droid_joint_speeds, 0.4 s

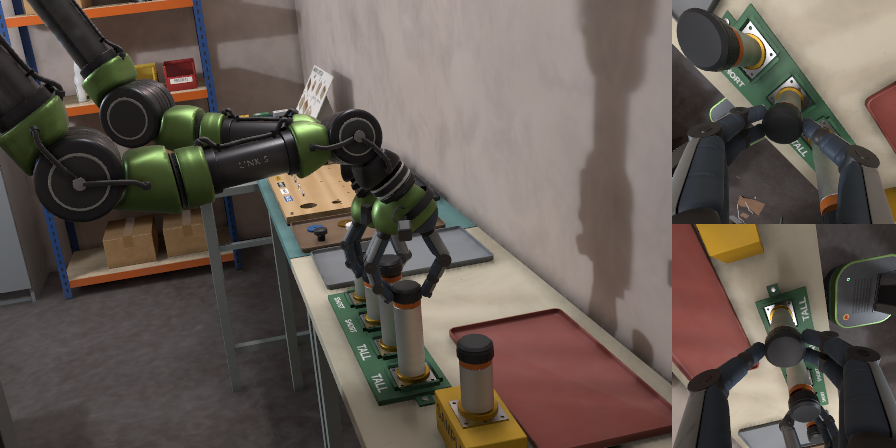R joints -13 20 74 -12 -59 -160, 639 -114 995, -5 0 -100, -100 8 5, 38, tips 0 -28 145, 12 27 147, -12 27 146. L joints -13 22 63 16 -56 148, 616 79 945, -10 9 -99, 77 -62 -13, 36, tips 0 27 145, 12 -27 146, -12 -26 146. Torso joints 833. Base. Camera 501 -1073 1439, 5 94 -33, 99 -9 -10

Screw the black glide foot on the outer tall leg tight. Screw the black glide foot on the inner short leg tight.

[-0.14, 0.30, -0.46, -0.82, -0.92, 2.15, 0.85, 0.000, 0.061, -0.027, 0.000, -0.049, -0.018, 0.000, -0.047, -0.016, 0.08, 0.23, -0.36, 0.55, -0.86, -2.05, 0.85, 0.000, -0.034, -0.015, 0.000, 0.032, -0.011, 0.000, 0.030, -0.009, 0.000, 0.000, 0.000, 0.000]
